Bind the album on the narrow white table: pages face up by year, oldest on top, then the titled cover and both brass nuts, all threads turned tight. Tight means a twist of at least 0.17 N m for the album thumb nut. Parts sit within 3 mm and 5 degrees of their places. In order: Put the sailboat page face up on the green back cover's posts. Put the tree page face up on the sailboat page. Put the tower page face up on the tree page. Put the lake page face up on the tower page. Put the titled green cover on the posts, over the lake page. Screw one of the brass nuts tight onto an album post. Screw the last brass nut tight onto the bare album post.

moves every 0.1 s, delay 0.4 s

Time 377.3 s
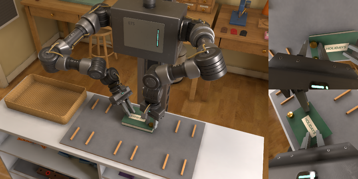C541 R494749492549576456434500425020e398691528 L518750474500600500425500566033e569650461

L500500500500548500500
L500500500500561500500
L500500500500562500500e496493502
L500500499500562500500
L499500499500561500500
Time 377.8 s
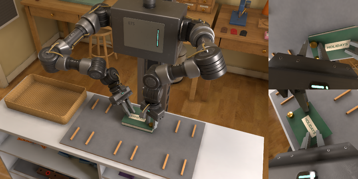C541 R494749492549576457434500425020e398691528 L518750474500600500440500580033e569649461

L499500500500561500500
L499500500500559500500e494492503
L500500500500546500500
R500500500500500500500 L500500500500485500500
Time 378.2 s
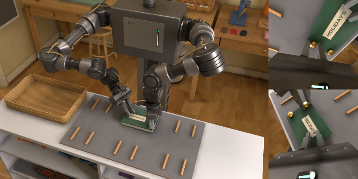C541 R494749492549576457434500425020e398690528 L518750474500600500522500598022e567646462

hold
L500500499500481500500
hold
hold
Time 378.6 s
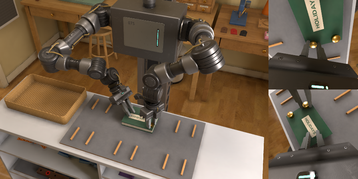C541 R494749492549576456434500425020e398691528 L518750474500600500578500562024e566644463

L500500500500500500522
hold
hold
hold
hold
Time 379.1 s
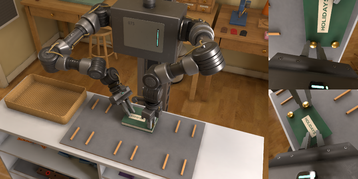C541 R494749492549576457434500425020e398690528 L518750474500600500556500583023e566645462

hold
R500497500500500500530 L500497500500501500505
R499488500 L501489499
R496477499500500500539 L503478499500500500509
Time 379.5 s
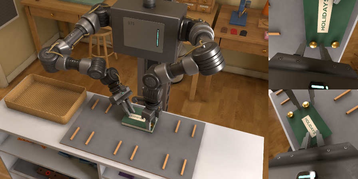C541 R494749492549576457434500425020e398690528 L518750474500600500556500583045e566645462

R490467499 L508467497
R482463499500500500519 L515463495500500500509
R473464497 L523464492
R467469496500500500509 L528469490500500500508
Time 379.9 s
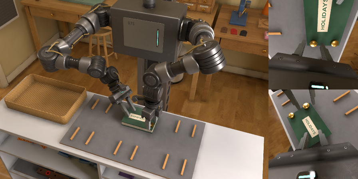C541 R494746492549576457434500425041e398689527 L518747474500600500557500582057e567644463

R465472496 L530472488
R467476497500500500503e475479526 L528475489500500500504
R474482497 L522481492
R484488498 L514488495
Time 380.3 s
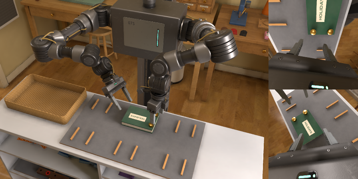C541 R485732491549576456433500425074e392676530 L525733471500600500557500582074e576634465

R492494499 L507495497
L502499498
hold
hold
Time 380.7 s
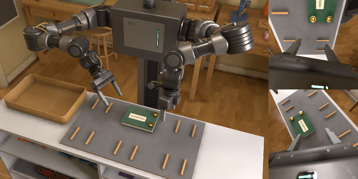C541 R473723490549576456433500425079e382668540 L535723467499600500557501582080e591628470

hold
hold
hold
hold
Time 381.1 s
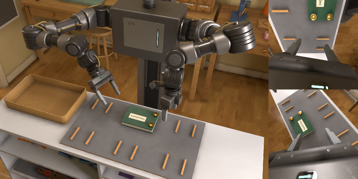C541 R472722490549576456433500425079e380667542 L536723467499600500557500582080e593627470

hold
hold
hold
hold
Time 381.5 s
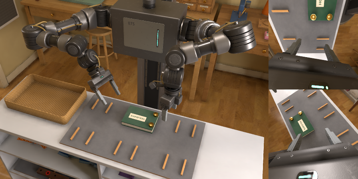C541 R472722490549576456433500425079e380667542 L536723467500600500557500582080e593627470

hold
hold
hold
hold
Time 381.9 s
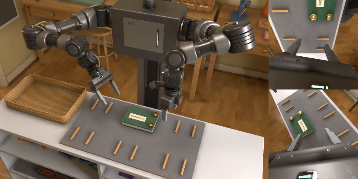C541 R472722490549576456433500425079e380667542 L536723467500600500557500582080e593627470

done
